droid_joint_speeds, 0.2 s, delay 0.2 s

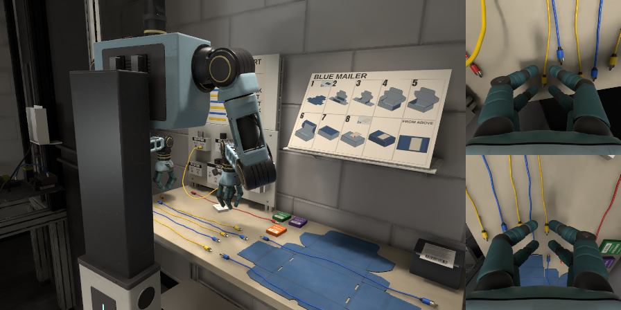R joints 7 15 -45 102 16 -96 55, 341 -71 103, 0 0 -100, 99 -15 0, 15, tips 19 -16 131, 19 15 131, -19 16 131, -19 -15 131. L joints 2 13 6 88 13 -91 -29, 411 342 75, 0 0 -100, -92 39 0, 15, tips 18 16 131, 19 -15 131, -19 -16 131, -19 16 131. Torso joints 934. Base. Camera -553 -629 520, 83 51 -21, 53 -85 2

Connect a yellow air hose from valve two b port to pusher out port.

[0.01, -0.01, 0.01, -0.02, 0.00, 0.00, 0.01, 0.87, 0.000, 0.000, 0.000, 0.000, 0.000, 0.000, 0.000, 0.000, 0.000, 0.000, 0.000, 0.000, -0.01, 0.01, 0.00, 0.03, 0.01, -0.01, -0.01, 0.86, 0.000, 0.000, 0.000, 0.000, 0.000, 0.000, 0.000, 0.000, 0.000, 0.000, 0.000, 0.000, 0.000, 0.000, 0.000, 0.00]
